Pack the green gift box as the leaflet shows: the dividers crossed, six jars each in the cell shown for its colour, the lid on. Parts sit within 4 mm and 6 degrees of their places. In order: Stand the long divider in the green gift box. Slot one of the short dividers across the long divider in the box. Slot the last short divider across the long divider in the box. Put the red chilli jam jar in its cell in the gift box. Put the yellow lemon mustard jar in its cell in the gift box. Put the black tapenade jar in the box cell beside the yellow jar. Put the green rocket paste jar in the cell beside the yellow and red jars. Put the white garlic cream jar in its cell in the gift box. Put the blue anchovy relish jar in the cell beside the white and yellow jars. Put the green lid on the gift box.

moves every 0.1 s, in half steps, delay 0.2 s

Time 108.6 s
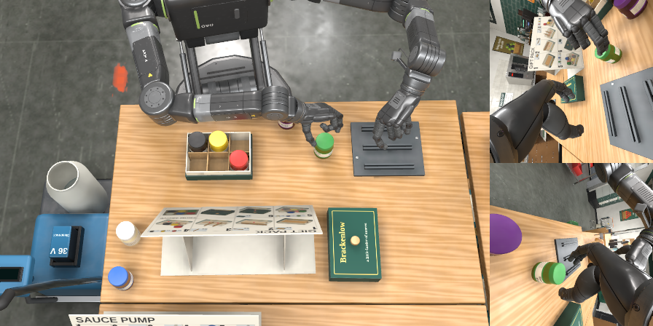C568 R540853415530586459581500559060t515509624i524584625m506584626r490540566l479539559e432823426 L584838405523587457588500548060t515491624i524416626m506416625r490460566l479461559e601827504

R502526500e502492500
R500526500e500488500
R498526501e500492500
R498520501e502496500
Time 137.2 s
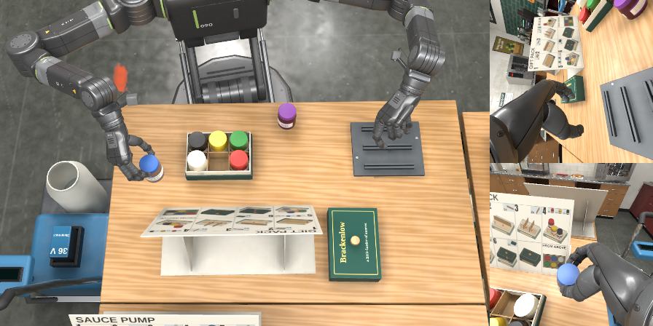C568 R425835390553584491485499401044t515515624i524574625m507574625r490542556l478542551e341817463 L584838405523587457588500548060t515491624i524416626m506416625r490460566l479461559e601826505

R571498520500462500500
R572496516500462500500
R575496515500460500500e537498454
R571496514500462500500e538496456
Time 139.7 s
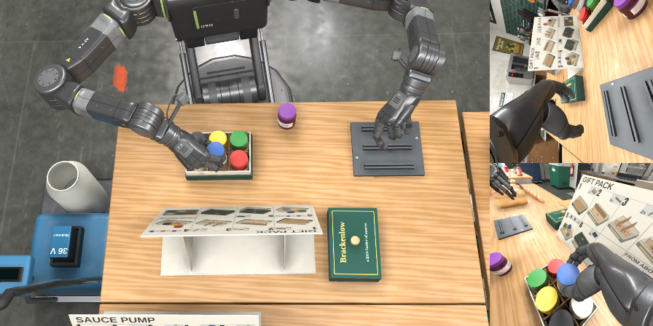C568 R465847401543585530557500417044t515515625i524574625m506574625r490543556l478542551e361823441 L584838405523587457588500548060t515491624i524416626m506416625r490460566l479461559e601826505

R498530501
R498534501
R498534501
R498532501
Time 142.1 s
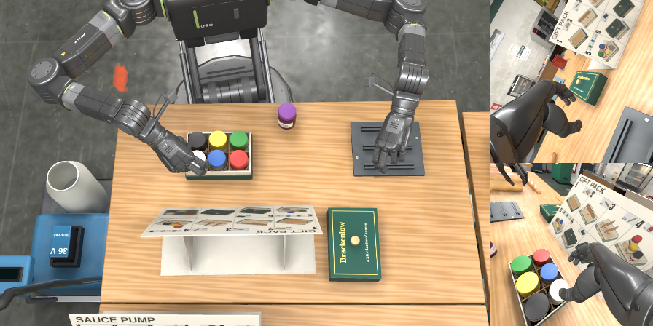C568 R450844396528594519560498420060t515509625i524584625m506584625r490541563l478539557e357820444 L577840389512594467551523583041t515482625i524425625m506425625r490460566l479461560e598829495

R404488474474490529500r500499502 L484502465501468521500
R404486474474490530500l501500501 L484502465499468520500
R405488474474490530500 L484502467499468520500
R404486472474490530500 L486502467501468521500
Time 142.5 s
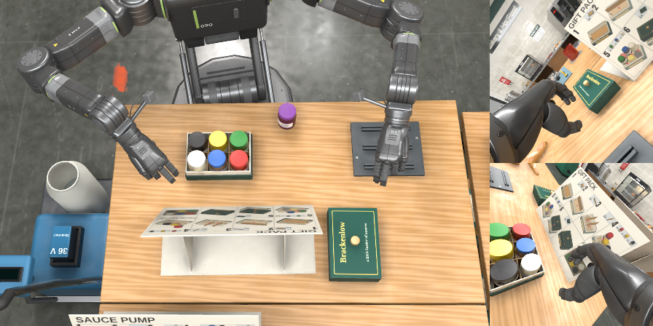C568 R430842389508600502567496425060t515509625i524584625m506584625r490541565l478539559e350817451 L574841382505595469526529592042t515482625i524425625m506425625r490460566l479461560e596830490

R404488472474490529500 L486502466501468521500
R404488472474490529500 L484504465501468521500
R405490474474492529500 L484502465500468523500
R411490476475492527500 L486502467501468521500
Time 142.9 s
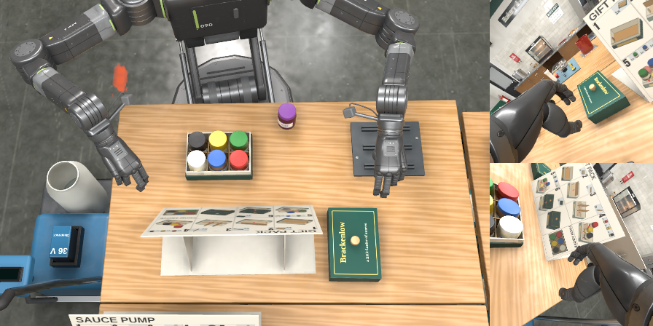C568 R409839382488598483573497431060t515509625i524584625m506584625r490541566l479539559e345816457 L571842374498595470500530595042t515482625i524425625m506425625r490460566l479461560e592831484

R419490477477492525500e479498534 L486502467499466520500
R438492482482494520500 L486504467499468520500
R457494489488496514500 L486504466501468521500
R479496495494498507500 L486502466500468523500
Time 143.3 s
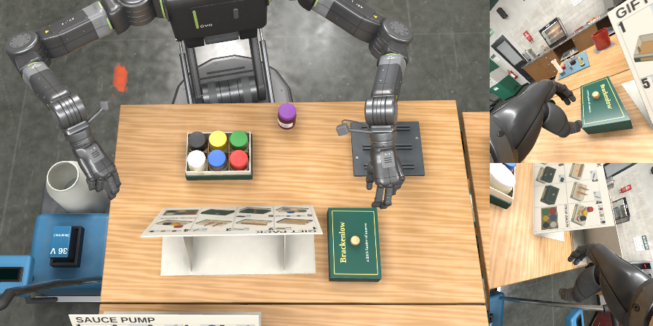C568 R391838375472590466577499436060t515509625i524584625m506584625r490541566l479539559e341817464 L567843367490594468474528592042t515482625i524425625m506425625r490460566l479461560e588833477

R492496500 L486504467500466523500
L486504467501468521500
L486504467501468521500e466494464
L486504467499468520500
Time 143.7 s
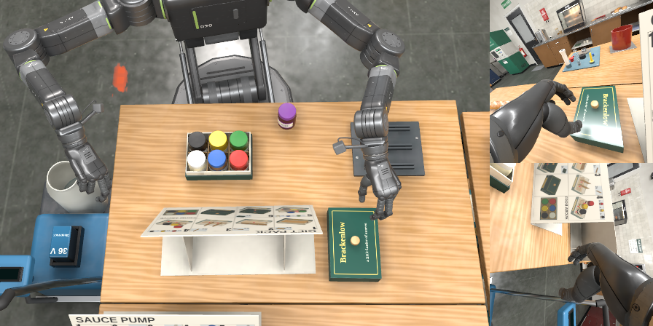C568 R387837374469587462578500437060t515509625i524584625m506584625r490541566l479539559e339817466 L564845359483592466449522583042t515482625i524425625m506425625r490460566l479461560e581834469

L486504467499468520500
L486504467501468521500
L486506467501468521500
L487512470501470519500
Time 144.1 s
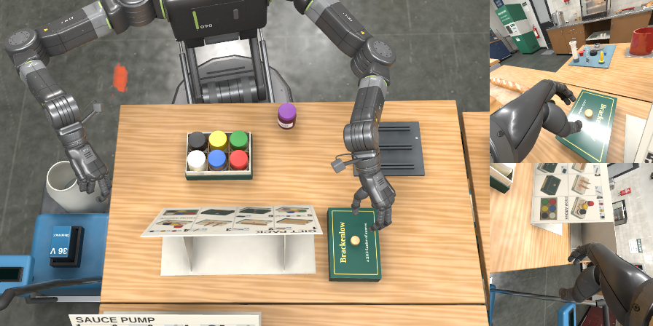C568 R387837374469587462577500437060t515509625i524584625m506584625r490541566l479539559e339817466 L561846352478589461429512570042t515482625i524425625m506425625r490460566l479461560e574833462

L488520474500474516500
L494528482499482512500
L498532491500490506500
L500522500
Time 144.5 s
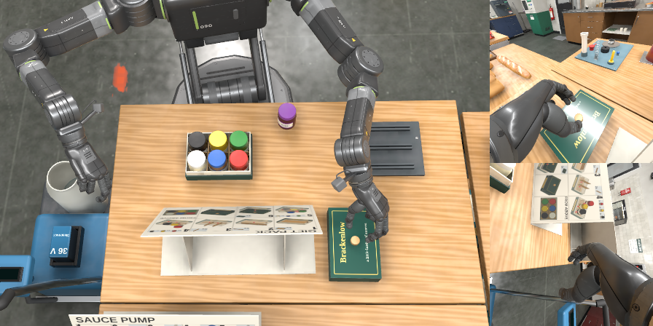C568 R387837374469587462577500437060t515509625i524584625m506584625r490541566l479539559e339817466 L558849345474586457416502554042t515482625i524425625m506425625r490460566l479461560e565832455

hold
hold
L503498503
hold
hold
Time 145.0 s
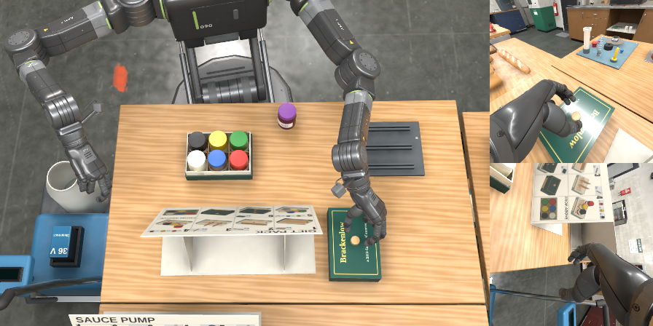C568 R387837374469587462577500437060t515509625i524584625m506584625r490541566l479539559e339817466 L558853344474586457414500552042t515482625i524425625m506425625r490460566l479461560e563834454

hold
R506496501 L505498503
L505500503
L505500503
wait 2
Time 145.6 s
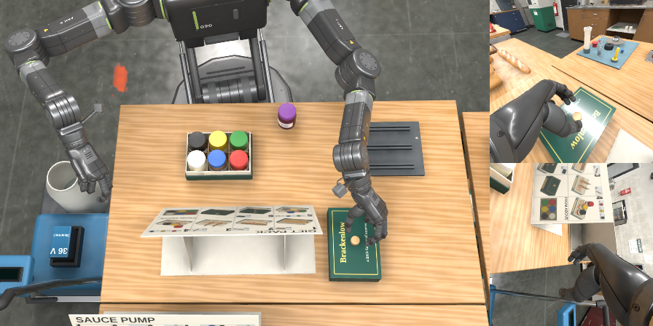C568 R387837374469587462577500437060t515509625i524584625m506584625r490541566l479539559e339817466 L559853344474586457414500552042t515482625i524425625m506425625r490460566l479461560e564834454

L500500502t500499500i500501500
L498508500t500497500m500501500
R501498502 L494520499t501490498i500505499m500504499r500500498l500500498
L496528499t500498500i500501500m500501500r499500500l500500499
L498530500t500492498i500505499m500504499r500500499l500500499
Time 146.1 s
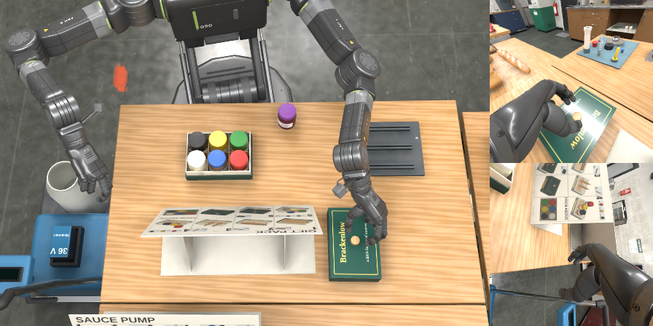C568 R387837374469587462577500437060t515509625i524584625m506584625r490541566l479539559e339817466 L559854344474586457414500552040t515481625i524426625m506425625r490460566l479461560e563834454

L500526502t499503501i500500501m500500501r500500501l500500501
L500522502
L501512502498500501500i500498500
Lt500502500
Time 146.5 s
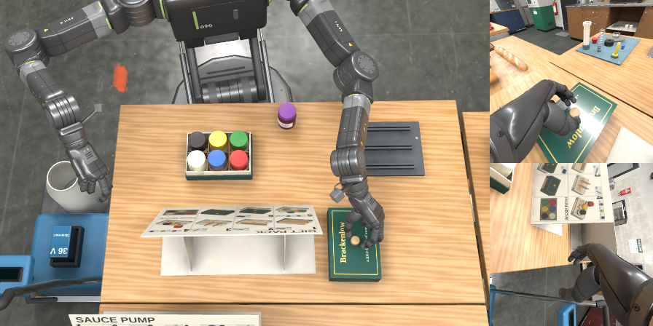C568 R387837374469587462577500437060t515509625i524584625m506584625r490541566l479539559e339817466 L558860344474586457414500552030t515474623i524430625m506428625r490460565l478461559e563837454

hold
hold
hold
Lt500495500i500504500m500506499
hold
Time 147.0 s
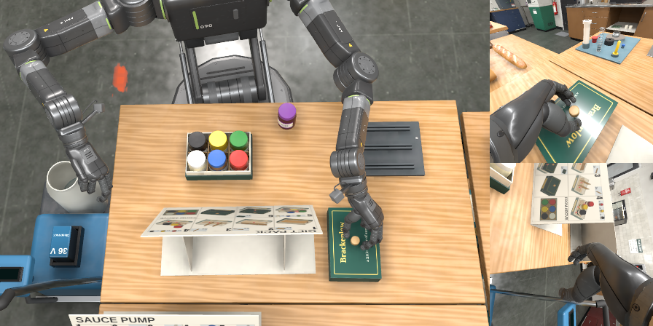C568 R387837374469587462577500437060t515509625i524584625m506584625r490541566l479539559e339817466 L558862344473586456415500552036t515479624i524428625m506427626r490460566l478461560e563839455

Lt500495500i500504500m500505500
Lt500496500i500504500m500504500
Lt500496500i500504500m500504500
Lt500496500i500504500m500505500
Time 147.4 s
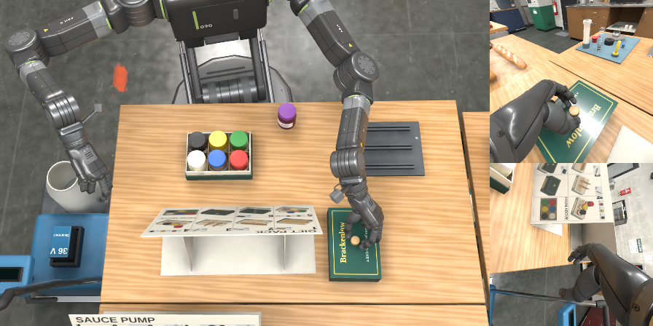C568 R387837374469587462577500437060t515509625i524584625m506584625r490541566l479539559e339817466 L558862344473586456414500552026t515474624i524432625m506433625r490460566l478461560e563839455

Lt500496500i500504500m500505500
Lt500501500i500504500m499500500
Li500504501m500499500
Lt500495499i500501500m500503499
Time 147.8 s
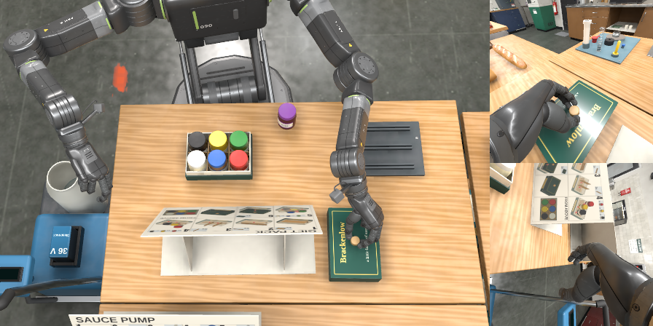C568 R387837374469587462577500437060t515509625i524584625m506584625r490541566l479539559e339817466 L558862344473586456414500552019t515471625i524437625m507437626r490460566l478461560e563839455

Lt501487497i499503499m500506498r500500498l501500498
Lt501486497i499503498m500507498r500500497
L501488502t501486496i499505498r500500497l501500497
L501470502t501486496i499506498m500508497r500500497
L501440502500500500500r500500497l501500498e498464491
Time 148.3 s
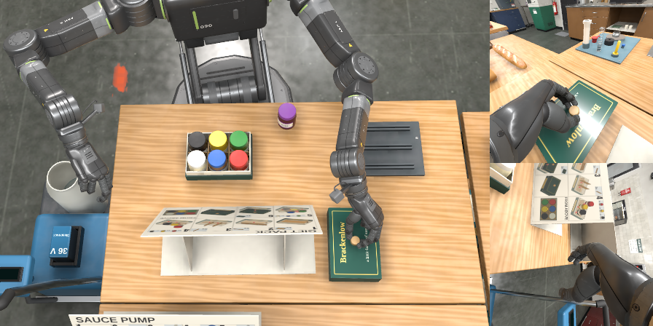C568 R387837374469587462577500437060t515509625i524584625m506584625r490541566l479539559e339817466 L558862344473586456414500552017t515470624i524438625m506438625r490460564l479461558e563839455

L501414502r500500497l501500498e495450488
L501394502t501484495i499507497m499509496r500500497l500500498e489440485
L500386502t502482494i499508497m499510496l500500498e484436483
L500380502t502480493i499509497m499511495r500499497l500500498e477430484
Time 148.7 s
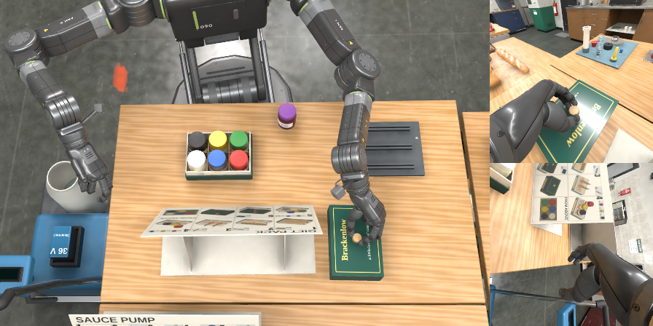C568 R387837374469587462577500437060t515509625i524584625m506584625r490541566l479539559e339817466 L558852343474586456414500552016t515469624i524438625m507438626r490460561l479461555e563833453

L500380502l500499498e471424484
L501380504t502481494
L501380504r499499499l500499499
L500380508500502500500
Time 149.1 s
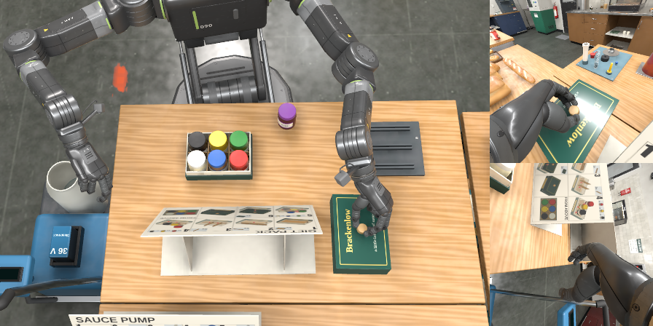C568 R387837374469587462577500437060t515509625i524584625m506584625r490541566l479539559e339817466 L558829343473586456414500552015t515468624i524438625m506438625r490460558l479460553e559819450

L496384517
L491394537500506500500r500498499l500499499
L486408563498510500500
L481430584498514500500
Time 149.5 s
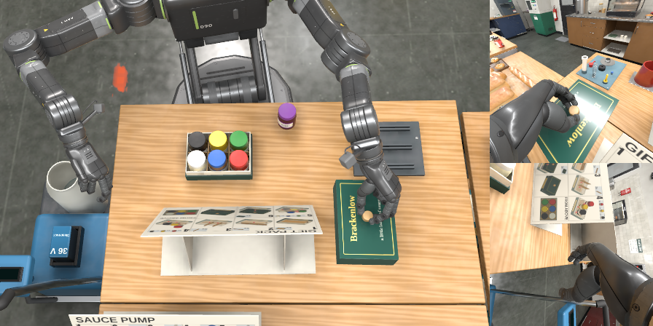C568 R387837374469587462577500437060t515509625i524584625m506584625r490541566l479539559e339817466 L557807344473586457415500553015t515469624i524439625m506438625r490459557l478459552e550801449

L478456602500516500500e578524532
L472480611502520500500
L471494614502520500500
L467500613500522502500
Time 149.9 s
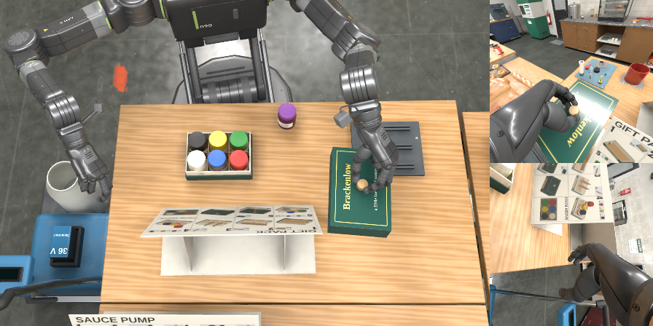C568 R387837374469587462577500437060t515509625i524584625m506584625r490541566l479539559e339817466 L552790360470586458420501560015t515469624i524439625m506438625r490457556l478458551e560800454

L466500611501522502500e553530534
L456500609502526500500e553512542
L446498600502532500500e550490548
L434500589502536500500e542482546
